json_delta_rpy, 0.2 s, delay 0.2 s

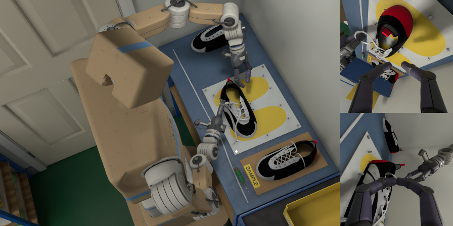R 355 107 97, 63 77 -11, 15 2 99, 0, tips 0 -7 131, 0 5 132. L 467 140 127, -3 -57 -82, 81 46 -35, 21, tips 0 19 146, 0 -18 146. Base. Camera 51 -580 1660, 5 43 -90, 92 -37 -12

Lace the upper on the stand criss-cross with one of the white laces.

{"right": {"position": {"x": -1.4, "y": -1.9, "z": 5.5}, "rotation": {"roll": 0.0, "pitch": -3.5, "yaw": 5.5}}, "left": {"position": {"x": -0.3, "y": 0.2, "z": 0.1}}}
